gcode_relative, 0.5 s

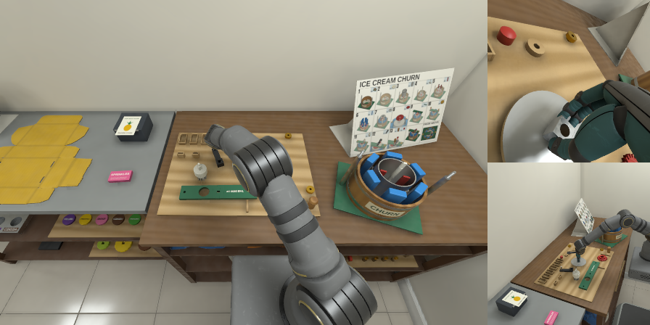R 533 147 880, 0 0 -100, 37 -93 0, 19, tips 13 24 104, 20 56 105, 5 56 105. Base. Head 0 52. Camera 15 160 1542, 61 0 -79, 0 -100 0

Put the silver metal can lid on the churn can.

G91 G1 X-0.2 Y-0.2 Z15.0 A0.0 B0.0 C0.0 S4.1
